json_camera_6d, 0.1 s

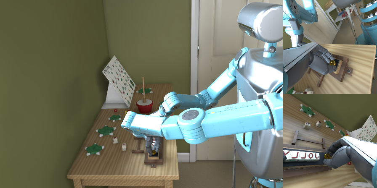R 68 197 1284, 6 92 38, -77 -20 61, 18, tips 15 30 124, 24 63 126, 6 63 125. L 54 259 1136, 7 92 38, -64 34 -69, 18, tips 14 -29 124, 24 -62 126, 6 -63 125. Base. Camera 729, -7 -92 -38
{"right": {"position": [0.068, 0.197, 1.284], "rotation": [-0.638, 0.331, -0.695, -0.767, -0.200, 0.609], "gripper": 0.018, "thumb": [0.015, 0.030, 0.124], "index": [0.024, 0.063, 0.126], "middle": [0.006, 0.063, 0.125]}, "left": {"position": [0.054, 0.259, 1.136], "rotation": [0.765, 0.193, -0.614, -0.639, 0.339, -0.690], "gripper": 0.018, "thumb": [0.014, -0.029, 0.124], "index": [0.024, -0.062, 0.126], "middle": [0.006, -0.063, 0.125]}, "base": [0.000, 0.000, 0.000]}

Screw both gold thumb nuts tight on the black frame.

{"right": {"position": [0.068, 0.198, 1.284], "rotation": [-0.635, 0.332, -0.698, -0.770, -0.198, 0.606], "gripper": 0.019, "thumb": [0.015, 0.029, 0.124], "index": [0.024, 0.064, 0.126], "middle": [0.006, 0.064, 0.125]}, "left": {"position": [0.054, 0.259, 1.136], "rotation": [0.766, 0.193, -0.614, -0.639, 0.338, -0.691], "gripper": 0.019, "thumb": [0.014, -0.028, 0.124], "index": [0.024, -0.063, 0.126], "middle": [0.006, -0.064, 0.125]}, "base": [0.000, 0.000, 0.000]}
